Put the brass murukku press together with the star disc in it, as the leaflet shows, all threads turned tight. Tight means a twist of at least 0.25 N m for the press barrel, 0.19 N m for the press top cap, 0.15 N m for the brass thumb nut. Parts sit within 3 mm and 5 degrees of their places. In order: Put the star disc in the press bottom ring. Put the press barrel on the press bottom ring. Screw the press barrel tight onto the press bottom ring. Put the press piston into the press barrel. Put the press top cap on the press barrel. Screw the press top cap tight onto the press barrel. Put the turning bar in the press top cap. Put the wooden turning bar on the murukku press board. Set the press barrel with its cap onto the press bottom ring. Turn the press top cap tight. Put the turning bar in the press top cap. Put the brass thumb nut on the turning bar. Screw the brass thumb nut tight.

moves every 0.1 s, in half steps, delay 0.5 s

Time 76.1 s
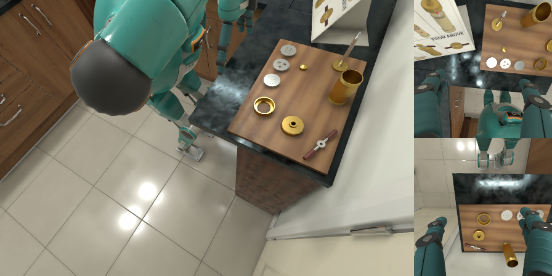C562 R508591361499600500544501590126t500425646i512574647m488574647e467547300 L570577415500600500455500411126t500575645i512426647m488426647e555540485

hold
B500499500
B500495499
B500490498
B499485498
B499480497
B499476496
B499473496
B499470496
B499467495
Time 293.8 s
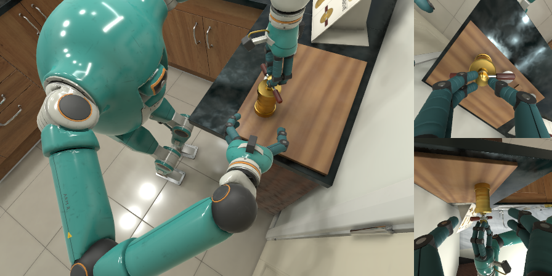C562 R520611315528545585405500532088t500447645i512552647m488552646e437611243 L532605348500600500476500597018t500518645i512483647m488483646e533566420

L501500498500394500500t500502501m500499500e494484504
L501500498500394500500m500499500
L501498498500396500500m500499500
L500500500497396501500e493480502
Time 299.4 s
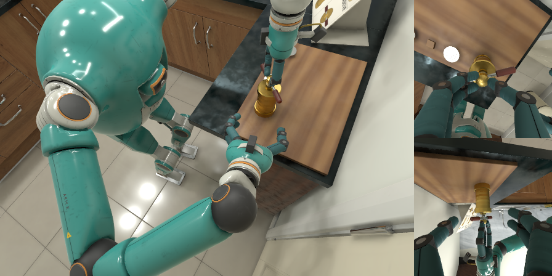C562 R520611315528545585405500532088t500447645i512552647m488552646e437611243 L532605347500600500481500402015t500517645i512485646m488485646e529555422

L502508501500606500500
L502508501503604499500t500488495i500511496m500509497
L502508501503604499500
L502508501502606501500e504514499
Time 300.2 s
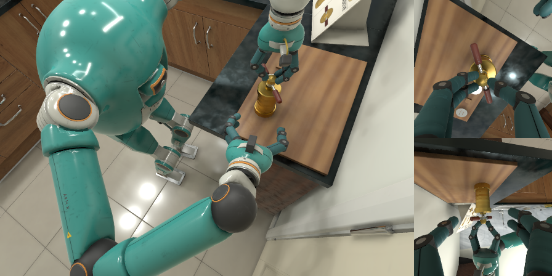C562 R520611316528545585405500532088t500447645i512552647m488552646e437611243 L531605348500600500404500528014t500516645i512485646m488485646e532563421

L502508501502564501500
L502508501t500495498m500502499
Lt500493497i500505498m500503499
hold
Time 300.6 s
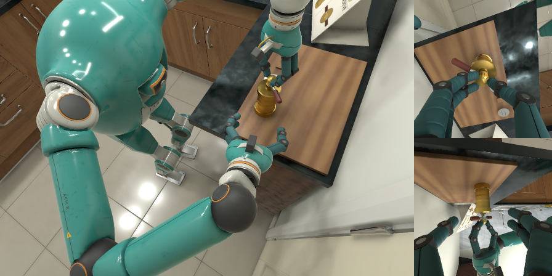C562 R520611315528545585405500532088t500447645i512552647m488552646e437611243 L531605348501600499452501588014t500516645i512485646m488485646e533566421

Lt500495498
L502506501500496500500t500499500i500502500m500501500
L500502500500494500500t500501500i500499500m500499500
L500500500500492500500t500502500i500498500m500498500
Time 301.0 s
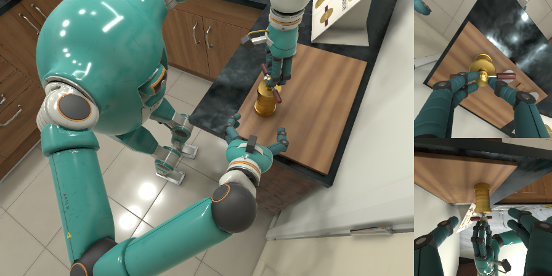C562 R520611315528545585405500532088t500447645i512552647m488552646e437611243 L532605348500600500487500599015t500517645i512484646m488485646e533567420

L500498500502484501500t500504500i500496500m500496500
L500498500500450500500m500496500e496486499
L500500500500414500500i500497500
L500500500497396501500i500498500
L501500498497392501500t500501500m500499500e495482502
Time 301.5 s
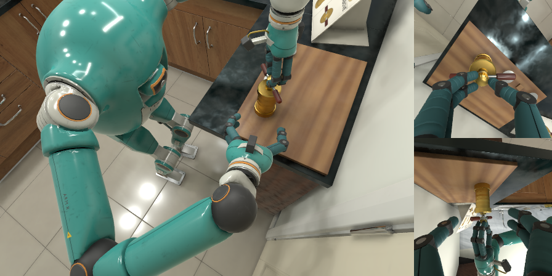C562 R520611315528545585405500532088t500447645i512552647m488552646e437611243 L532605348500600499483501599018t500518645i512483647m488484646e533567421

L499498497500392500500i500499500m500499500
L498498499500390500500
L500500500498392499500
L500500500498392499500e494482504
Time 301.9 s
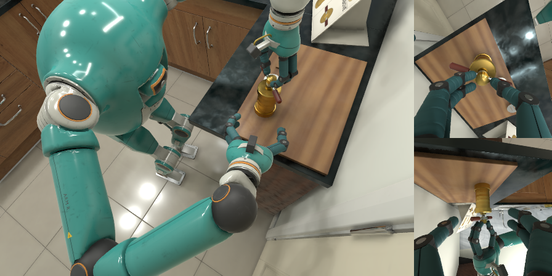C562 R520611315528545585405500532088t500447645i512552647m488552646e437612243 L532605348500600500442500582024t500521645i512480647m488480646e533565421

L501502498499390502500
L501500498499390502500
L501500498500392500500e493482502
L500500500498392499500
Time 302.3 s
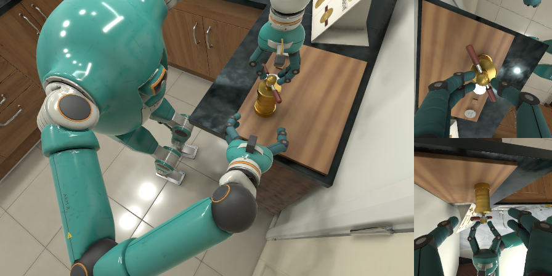C562 R520611315528545585405500532088t500447645i512552647m488552646e437612243 L532605348501600500400500505026t500522645i512479647m488479646e531561421

L500500500498392499500
L500500500500390500500e491480501
L502500501500392500500
L502500501499392502500
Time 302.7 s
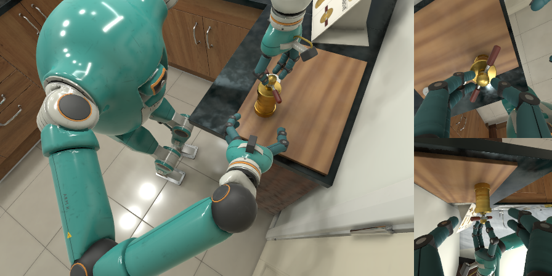C562 R520611315528545585405500532088t500447645i512552647m488552646e437611243 L532605347500600501429500430026t500522645i512479647m488479646e530557421

L502500501499392502500
L500500500498392499500e489476502
L500500500500390500500
L500500500500392500500
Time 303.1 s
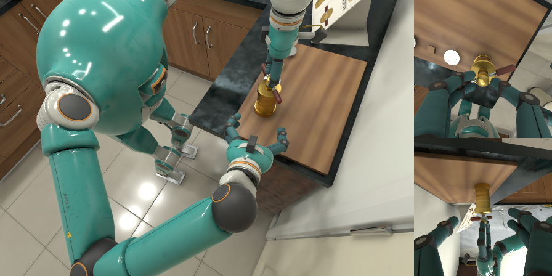C562 R520611315528545585405500532088t500447645i512552647m488552646e437611243 L532605347500600500502500400026t500522645i512479647m488479646e528553422

L500500500500392500500
L502500501500392500500e487476502
L499500502500392500500
L499500502498392499500
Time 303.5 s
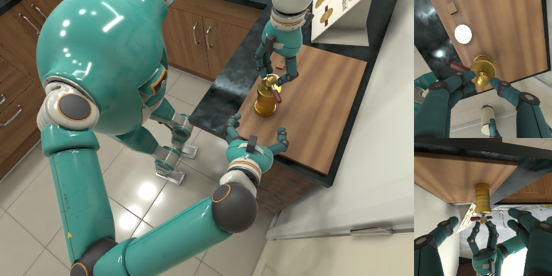C562 R520611315528545585405500532088t500447645i512552647m488552646e437611243 L532605348500600500574500432026t500522645i512479647m488479646e526549423

L499500502498392499500
L500500500499390502500e484476499
L498500499499392502500
L500500500500400500500
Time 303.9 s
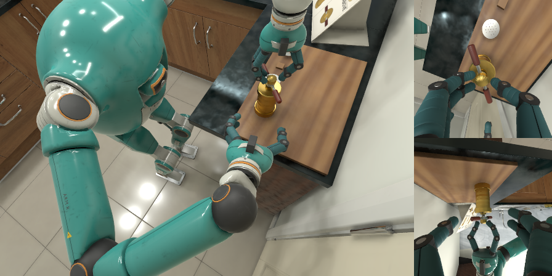C562 R520611315528545585405500532088t500447645i512552647m488552646e437611243 L532605348500600500600500507026t500522645i512479647m488479646e524545422

L499500502500438500500
L499500502500476500500
hold
hold
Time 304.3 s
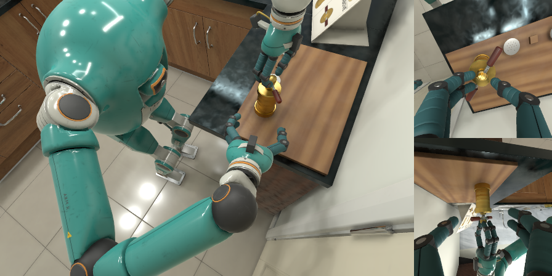C562 R520611315528545585405500532088t500447645i512552647m488552646e437611243 L532605348500600500564500577026t500522645i512479647m488479646e521540422

L501500498500504500500t500497500i500504500m500503500
L500498500500506500500t500491501i500505500m500504501
L500500500500508500500t500496501i500505500
L500500500500508500500t500496500i500505500m500504500
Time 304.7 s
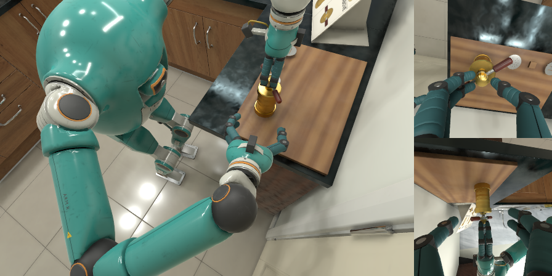C562 R520611315528545585405500532088t500447645i512552647m488552646e437611243 L532605348500600500539500592026t500522645i512479647m488479646e520538422

L500504500500508500500t500500499i500501500m500506500
L500506500500516500500t500494498i500503499m500503499
L500506500500548500500t500488495i500507497m500507497
L502506501500584500500t500481492i500512495m500511495
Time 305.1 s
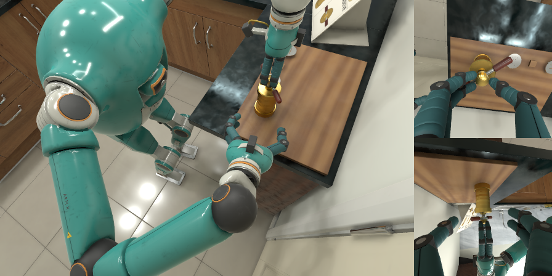C562 R520611315528545585405500532088t500447645i512552647m488552646e437611243 L532605348500600500543500590018t500517646i512482647m488482647e520539422

L503506499502600501500i500513495m500512495e513520500
L501508498502604501500
L501508498500606500500t500485494i500512496
L500508500500606500500t500489496i500508497m500508497
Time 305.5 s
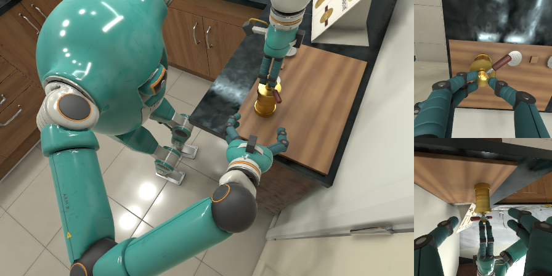C562 R520611315528545585405500532088t500447645i512552647m488552646e437611243 L532605348500600500559500581016t500517645i512484647m488484647e521540422

L500508500503606499500t500493498i500505498m500504498
L500508500503606499500t500495499i500503499m500503499e511520498
L500508500502606501500e509516499
L500508500502606501500
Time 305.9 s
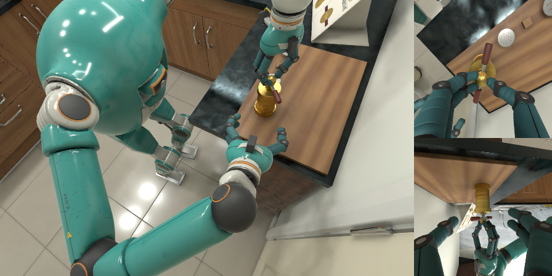C562 R520611315528545585405500532088t500447645i512552647m488552646e437611243 L532605348500600499598500519013t500515645i512484646m488484646e524545423

L500506500502606501500t500493498i500505499m500505499
L499506502502606501500t500492497i500506498
L499508502500604500500t500491497i500507498m500506498
L499508502500604500500t500490497m500507498
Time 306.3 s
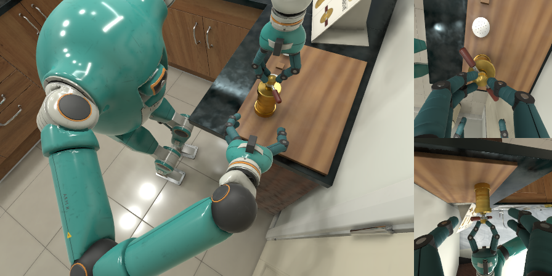C562 R520611315528545585405500532088t500447645i512552647m488552646e437611243 L532605347500600500583500444015t500516645i512483646m488483646e526549423

L499508502503606499500t500490496i500508497e507516498
L499508502503608499500t500489496m500508498e506514496
L501508503503606499500t500488495i500509497e506516500
L501508503502606501500
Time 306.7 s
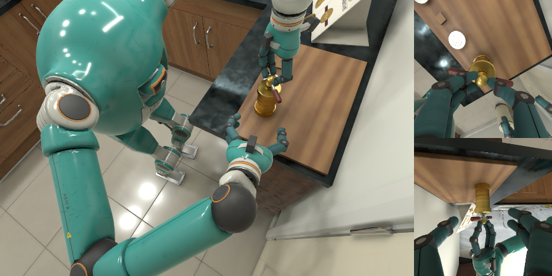C562 R520611315528545585405500532088t500447645i512552647m488552646e437611243 L532605347500600500519500402015t500516645i512484646m488483646e528553422

L501508503502606501500t500487495i500510497m500509497
L501508503502606501500
L503508503501606498500
L503508503501604498500e506514502
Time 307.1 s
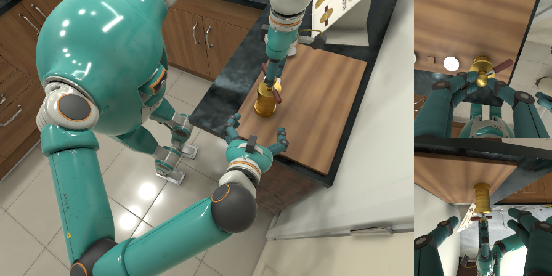C562 R520611315528545585405500532088t500447645i512552647m488552646e437612243 L531605347500600500444500417014t500516645i512484646m488484646e530556422

L503508503503606499500e504512499
L504508501503606499500e505516498
L504510501502604501500t500492497i500506498m500505498e506520496
L504508501502604501500e505518498
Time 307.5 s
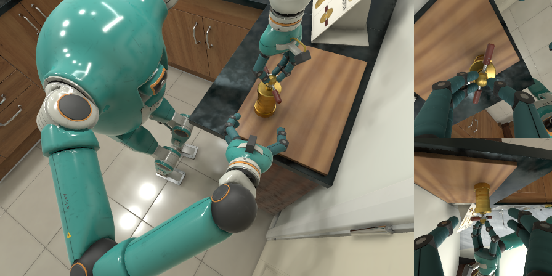C562 R520611315528545585405500532088t500447645i512552647m488552646e437611243 L531605347500600500402500480014t500515645i512484646m488484646e531561422

L504508501503604499500e506520496
L504508499501600498500e505516498
L504508499500562500500
L503508499500524500500
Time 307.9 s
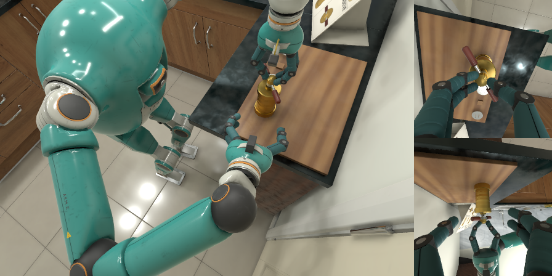C562 R520611316528545585405500532088t500447645i512552647m488552646e437612243 L531605348500600500416500555014t500515645i512484646m488484646e532563421

hold
hold
R506500513t500504500i500496500m500495500 L503506499502496501500t500492498i500506498
R512500525t500511500i500488500m500488500 L503502499500494500500t500497499i500502499m500502499
